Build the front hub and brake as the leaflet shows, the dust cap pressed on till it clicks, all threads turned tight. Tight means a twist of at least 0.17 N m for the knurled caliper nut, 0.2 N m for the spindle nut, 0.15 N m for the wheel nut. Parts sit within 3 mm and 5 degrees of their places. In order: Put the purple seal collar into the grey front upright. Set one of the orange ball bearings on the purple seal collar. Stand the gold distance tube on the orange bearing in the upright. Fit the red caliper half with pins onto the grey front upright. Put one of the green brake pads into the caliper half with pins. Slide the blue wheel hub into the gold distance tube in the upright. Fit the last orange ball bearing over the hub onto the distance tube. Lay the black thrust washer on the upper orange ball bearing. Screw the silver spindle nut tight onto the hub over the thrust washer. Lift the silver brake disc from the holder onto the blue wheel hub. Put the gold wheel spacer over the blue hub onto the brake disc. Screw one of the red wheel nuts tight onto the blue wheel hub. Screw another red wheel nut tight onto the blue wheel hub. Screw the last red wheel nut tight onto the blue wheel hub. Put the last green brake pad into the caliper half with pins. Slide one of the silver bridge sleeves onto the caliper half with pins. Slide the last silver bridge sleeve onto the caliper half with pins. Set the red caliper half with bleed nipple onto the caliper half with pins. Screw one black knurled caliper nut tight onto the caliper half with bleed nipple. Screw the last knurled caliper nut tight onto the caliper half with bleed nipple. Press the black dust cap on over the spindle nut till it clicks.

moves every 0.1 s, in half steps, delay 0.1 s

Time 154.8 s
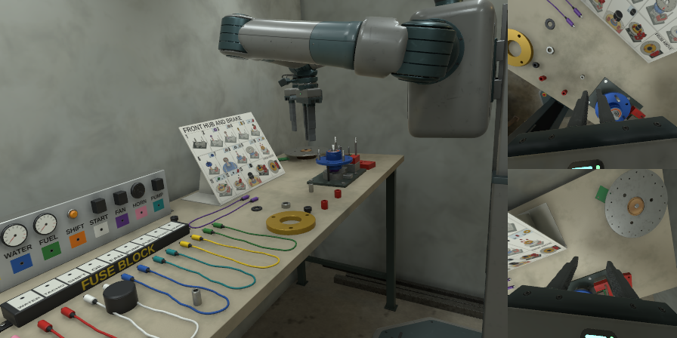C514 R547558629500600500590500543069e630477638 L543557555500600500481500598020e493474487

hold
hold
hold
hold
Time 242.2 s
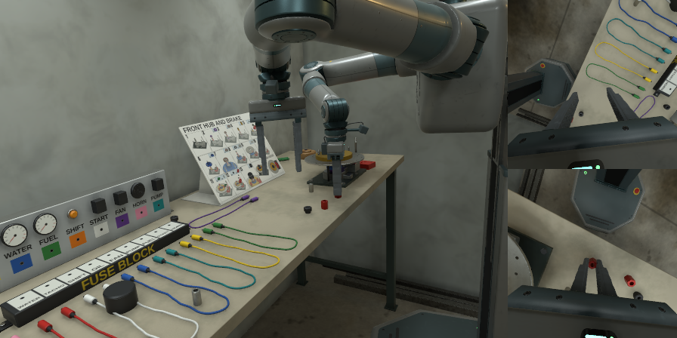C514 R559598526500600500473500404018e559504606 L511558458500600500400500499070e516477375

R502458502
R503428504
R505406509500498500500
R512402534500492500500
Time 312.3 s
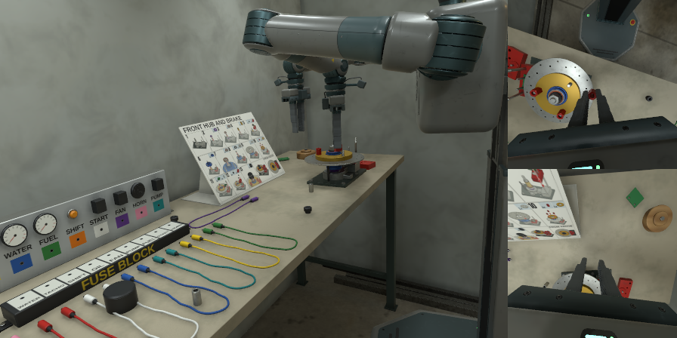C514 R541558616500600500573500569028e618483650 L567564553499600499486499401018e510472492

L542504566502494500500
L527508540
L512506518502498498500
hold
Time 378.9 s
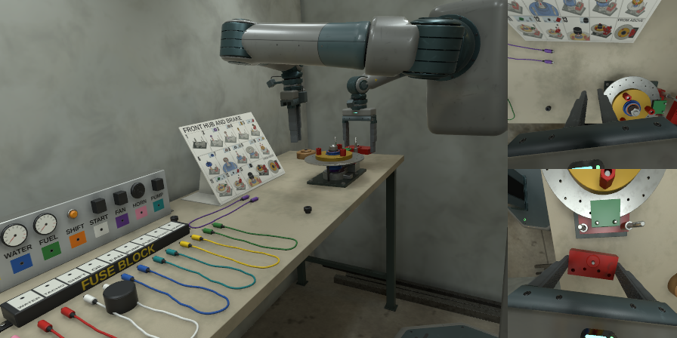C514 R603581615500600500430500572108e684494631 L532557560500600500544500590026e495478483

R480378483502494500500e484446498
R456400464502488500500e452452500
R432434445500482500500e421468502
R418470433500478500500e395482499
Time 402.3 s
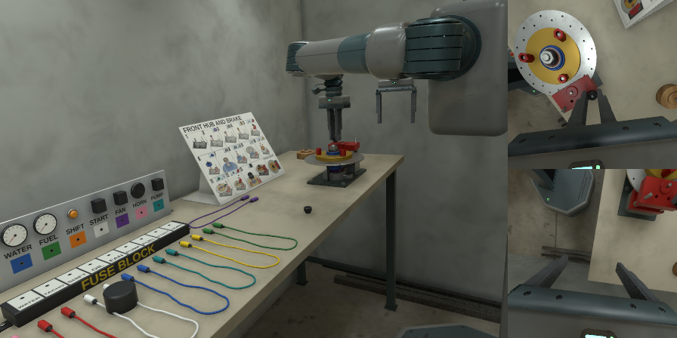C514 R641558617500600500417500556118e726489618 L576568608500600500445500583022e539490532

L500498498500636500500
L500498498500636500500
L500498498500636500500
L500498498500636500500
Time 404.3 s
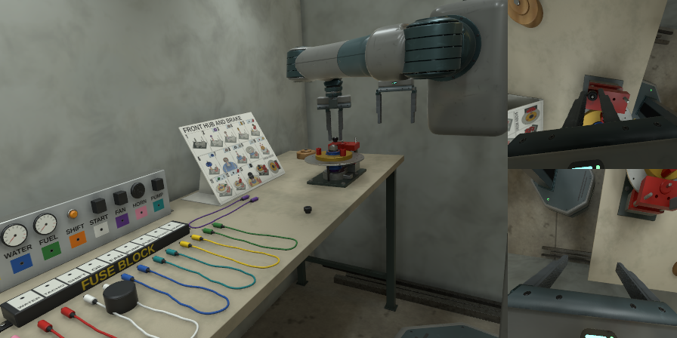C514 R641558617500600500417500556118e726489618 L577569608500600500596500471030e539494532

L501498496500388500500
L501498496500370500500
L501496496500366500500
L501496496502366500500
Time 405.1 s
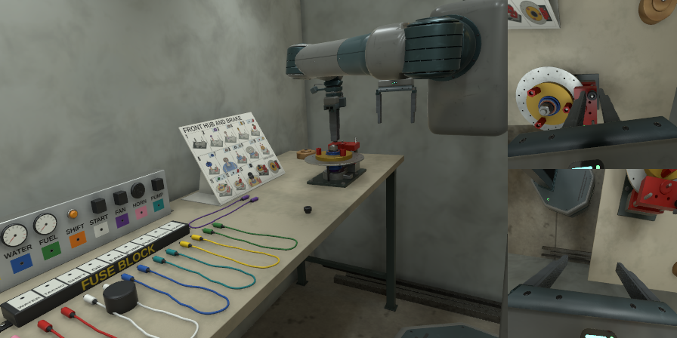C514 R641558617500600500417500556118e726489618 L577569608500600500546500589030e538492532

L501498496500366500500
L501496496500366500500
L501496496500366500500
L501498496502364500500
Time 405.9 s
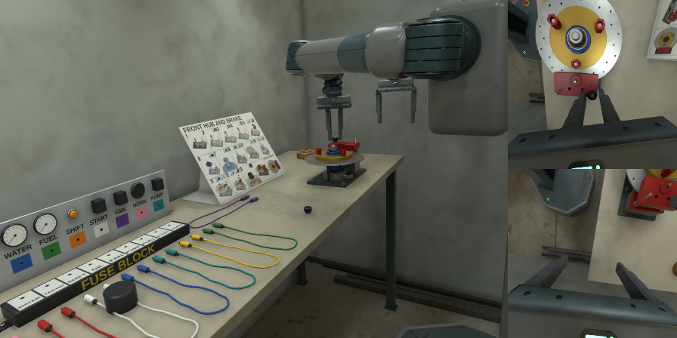C514 R641558617500600500417500556118e726489618 L577569608500600500404500528030e539489532

L501498496500364500500
L501496496500364500500
L501498496500364500500
L501498496500366500500
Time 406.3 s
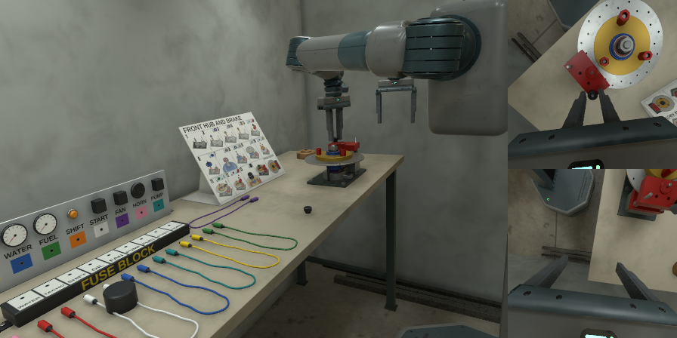C514 R641558617500600500417500556118e726489618 L577568608500600500415500448030e540486533

L500498498500366500500
L500496498500366500500
L499496496500394500500
L499496496500438500500
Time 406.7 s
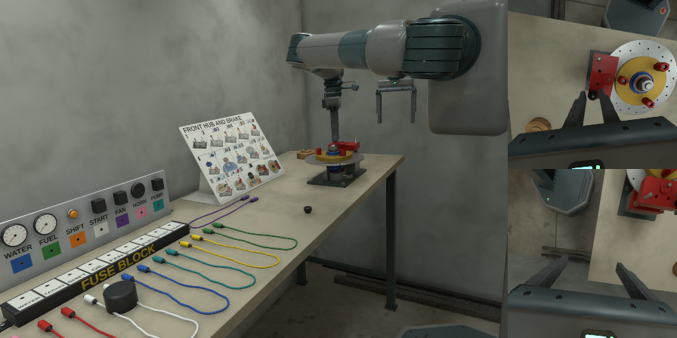C514 R641558617500600500417500556118e726489618 L577569608501600500480500402030e540484533

hold
hold
hold
L501500496500500500470
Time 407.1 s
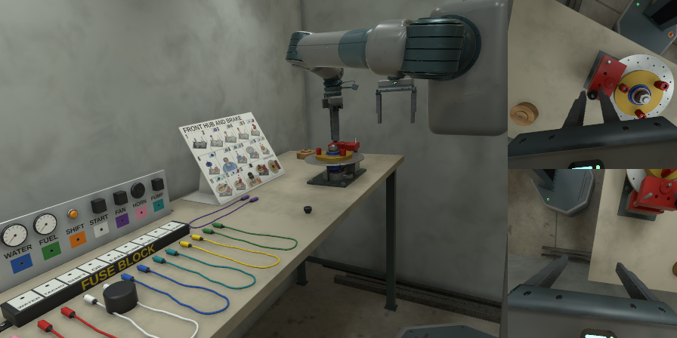C514 R641558617500600500417500556118e726489618 L577568608501600500497500400030e540483533

hold
L500498498
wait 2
L500498498500530500500
L500498498502574500500
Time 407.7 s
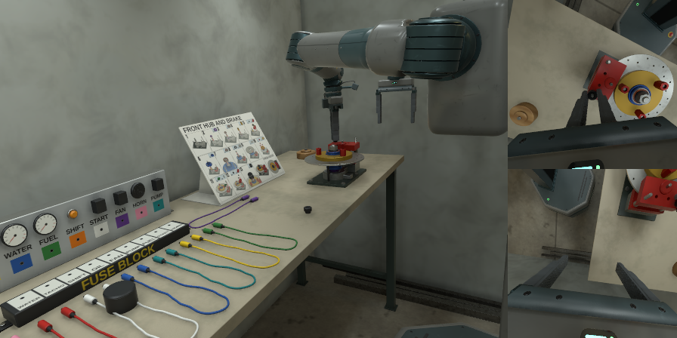C514 R641558617500600500417500556118e726489618 L577568608501600500497500400022e540483533

L500498498502612500500
L500498498502630500500
L500500498502634500500
L500500498502634500500
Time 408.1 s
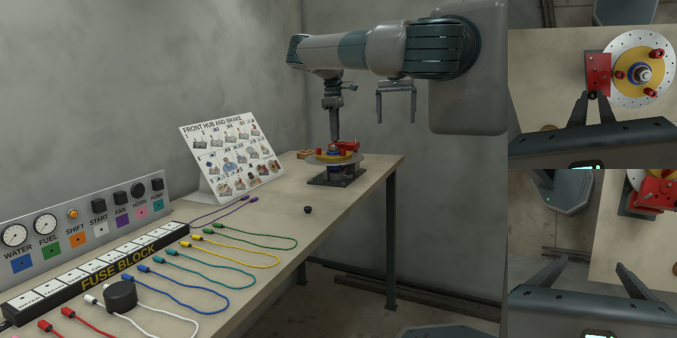C514 R641558617500600500417500556118e726489618 L577568608500600500444500417022e540485533

L500500498502634500500
L500500498502636500500
L500500498500636500500
L500500498500636498500
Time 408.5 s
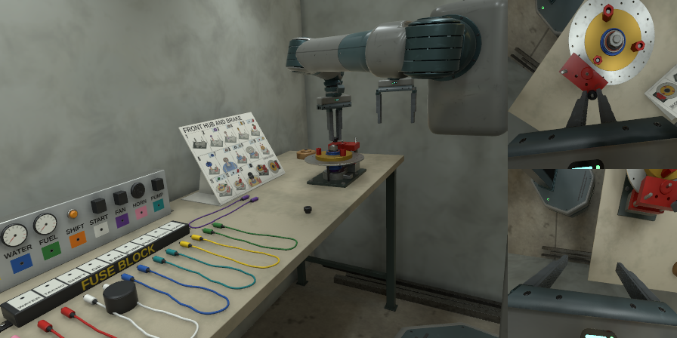C514 R641558617500600500417500556118e726489618 L577568608500600500401500485022e539487532

L500500498500634498500
L500500498500634498500
L500500498500636498500
L500500498500636498500
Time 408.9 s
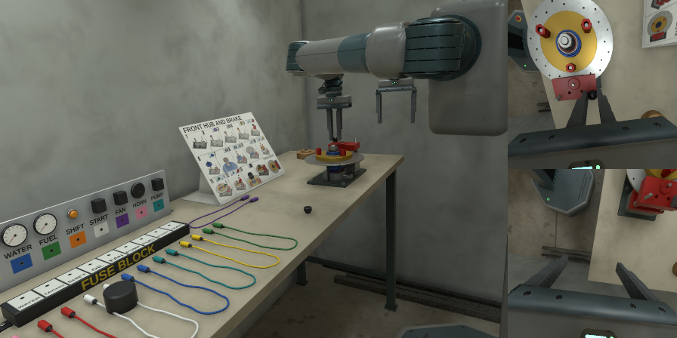C514 R641558617500600500417500556118e726489618 L577568608500600500416500554022e539490532

L500500498500636500500
L500500498500634500500
L500500498500634500500
L500500498500636500500
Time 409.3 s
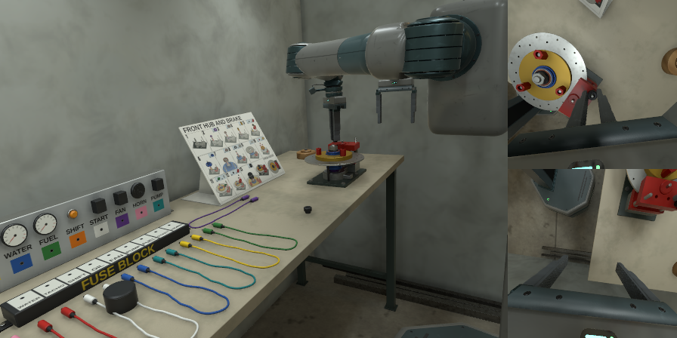C514 R641558617500600500417500556118e726489618 L577569608500600500494500600022e539491532

L500500498500636500500
L500500498500636500500
L500500498500636500500
L500500498500636500500
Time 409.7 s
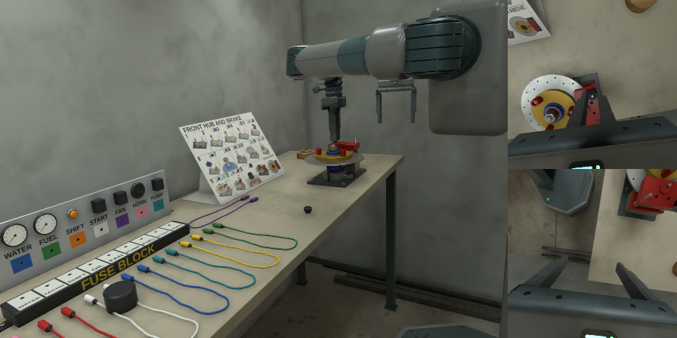C514 R641558617500600500417500556118e726489618 L577569608500600500562500579022e538492532

L500500498500634500500
L500500498500634500500
L500500498500606500500
L500500498500562500500
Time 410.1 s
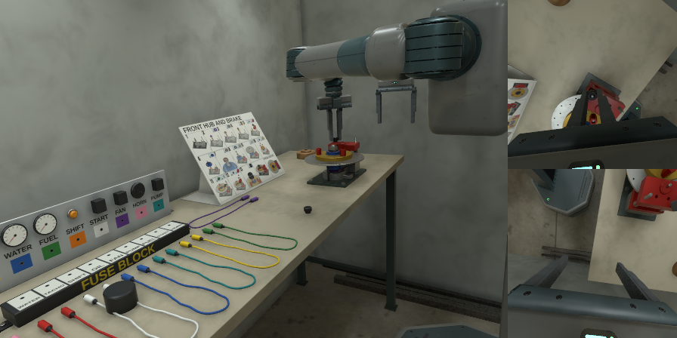C514 R641558617500600500417500556118e726489618 L577569608500600500600500497022e538493532

hold
hold
hold
L500500498500500500510
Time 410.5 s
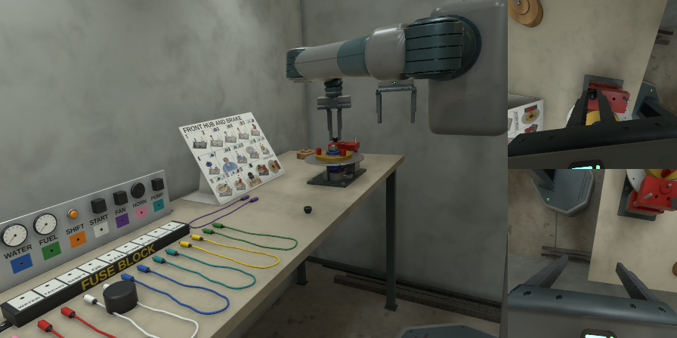C514 R641558617500600500417500556118e726489618 L577569608500600500595500470022e538494532

L500500498500500500508
hold
L501496496500470500500
L501496496500426500500
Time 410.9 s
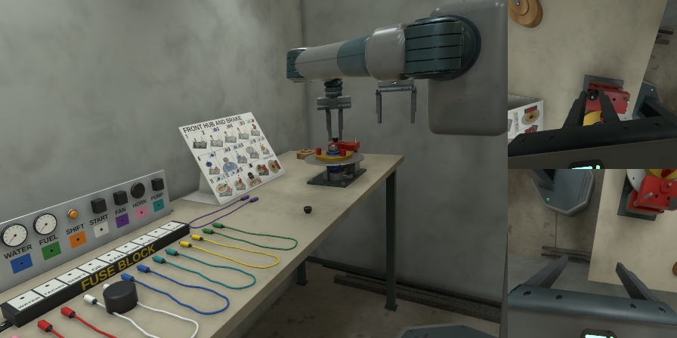C514 R641558617500600500417500556118e726489618 L577569608500600500595500470030e538494532

L501496496500388500500
L501498496500372500500
L500498498500366500500
L500498498500366500500e508490503
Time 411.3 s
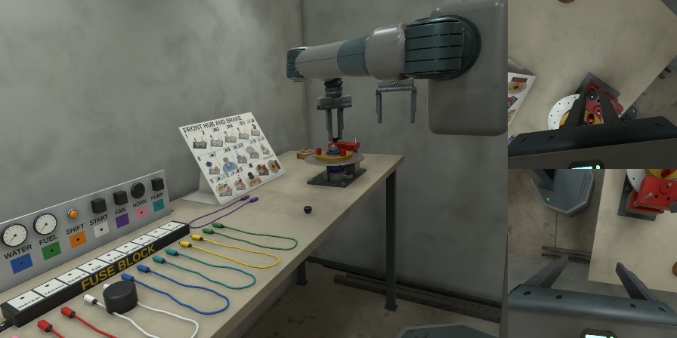C514 R641558617500600500417500556118e726489618 L577569608500600500597500525030e539493532

L501498496500366500500
L501496496502366500500
L501498496502366500500
L498498498500364500500
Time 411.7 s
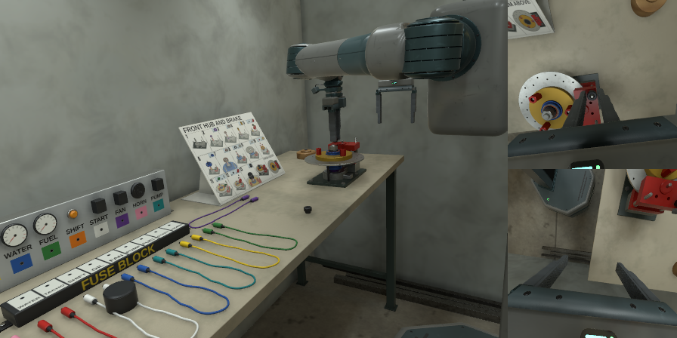C514 R641558617500600500417500556118e726489618 L577569608500600500547500588030e539491532

L499498496500364498500
L501498496500366500500
L501498496500366500500
L500498498500366500500
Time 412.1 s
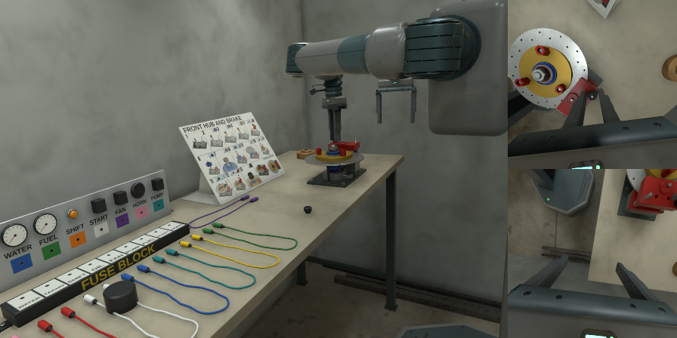C514 R641558617500600500417500556118e726489618 L576569608500600500467500594030e539490532

L500496498500366500500
L500496498500366500500
L501498496500366500500
L501498496500364500500
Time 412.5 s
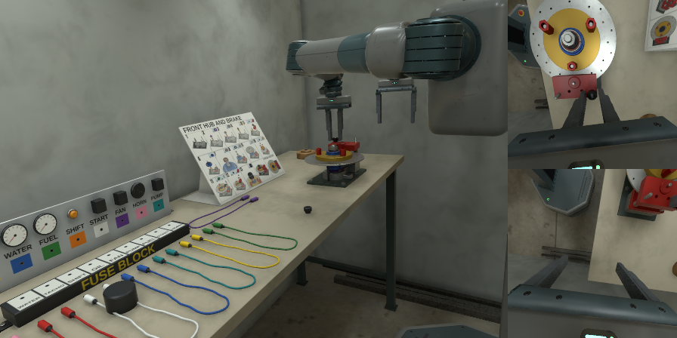C514 R641558617500600500417500556118e726489618 L577569608500600500408500540030e539489532

L501498496500364500500
L500498498500366500500
L500498498500366502500
L501496496500366502500
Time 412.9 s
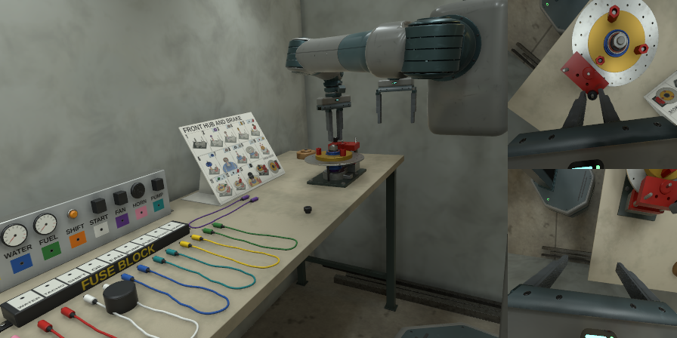C514 R641558617500600500417500556118e726489618 L577569608501600500405500468030e539487532

L501496496500366500500
L501498496500366500500
L498498498500394500500
L499498496500438500500
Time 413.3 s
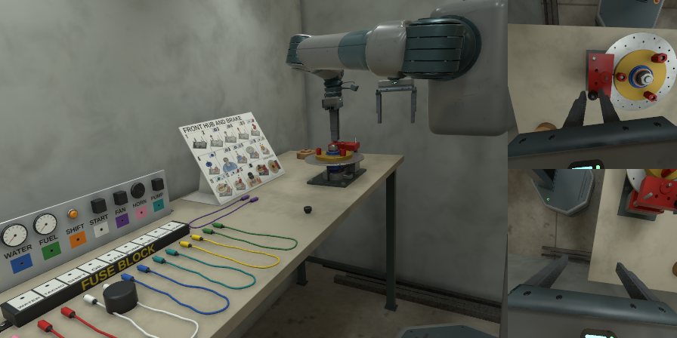C514 R641558617500600500417500556118e726489618 L577569608500600500468500405030e540485533

hold
L501498496
hold
hold
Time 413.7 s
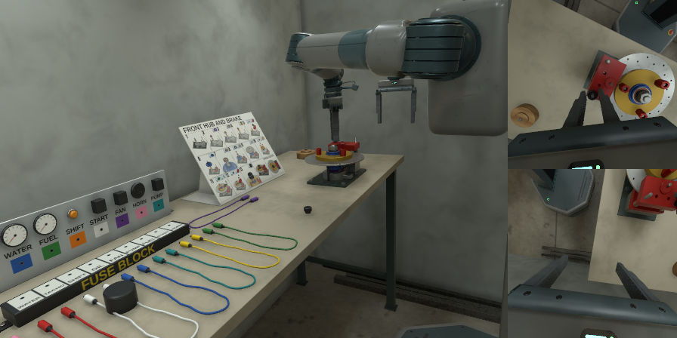C514 R641558617500600500417500556118e726489618 L577569608500600500495500400030e540484532

hold
L500498498500500500470
hold
hold
hold
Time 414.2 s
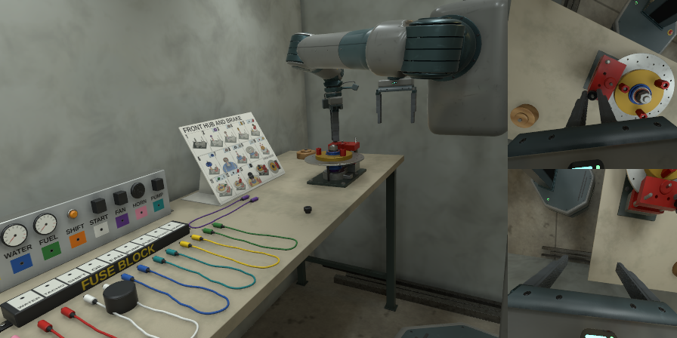C514 R641558617500600500417500556118e726489618 L577569608500600500495500400022e540484533

L500498498502510500500
L500498498502550500500
L500498498502594500500
L500498498502624500500
L500498498502634500500
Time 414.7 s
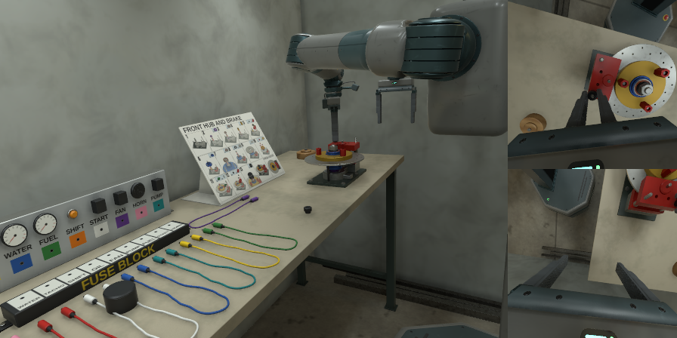C514 R641558617500600500417500556118e726489618 L577569608500600500470500405022e540485533

L500498498502636500500
L500498498502636500500
L500498498502638498500
L500498498500638498500
